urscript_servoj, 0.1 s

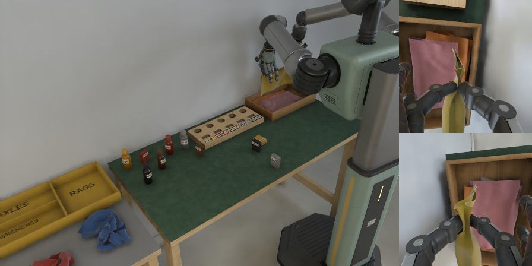R joints 110 22 -126 76 -58 16 -42, 688 -186 197, 20 3 -98, -97 -14 -20, 0, tips 0 -10 145, 23 77 145, 0 7 148, -23 78 145. L joints 107 -6 -125 56 -65 25 -17, 677 -1 207, 15 3 -99, 98 14 15, 0, tips 0 -1 143, 23 -78 145, 0 -19 146, -23 -78 145. Torso joints 775. Base. Camera -825 1104 1083, 75 -34 -57, -45 -89 -6
servoj([1.9176, 0.3828, -2.1982, 1.3208, -1.0167, 0.2768, -0.7410]) # right
rq_move(255) # right
set_thumb([0.000, -0.010, 0.145]) # right
set_index([0.023, 0.077, 0.145]) # right
set_middle([0.000, 0.007, 0.148]) # right
set_ring([-0.023, 0.078, 0.145]) # right
servoj([1.8684, -0.1058, -2.1748, 0.9764, -1.1373, 0.4412, -0.2920]) # left
rq_move(255) # left
set_thumb([0.000, -0.001, 0.143]) # left
set_index([0.023, -0.078, 0.145]) # left
set_middle([0.000, -0.019, 0.146]) # left
set_ring([-0.023, -0.078, 0.145]) # left
set_torso([0.775])
set_base([0.000, 0.000, 0.0000])

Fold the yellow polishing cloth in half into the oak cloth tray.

servoj([1.8717, 0.3623, -2.1756, 1.2443, -1.0024, 0.2491, -0.7773]) # right
set_thumb([0.000, 0.001, 0.141]) # right
set_middle([0.000, -0.011, 0.139]) # right
servoj([1.8329, -0.1504, -2.2254, 0.8557, -1.1172, 0.4759, -0.3401]) # left
set_thumb([0.000, -0.007, 0.141]) # left
set_middle([0.000, -0.009, 0.143]) # left
set_base([0.000, 0.000, -0.0003])
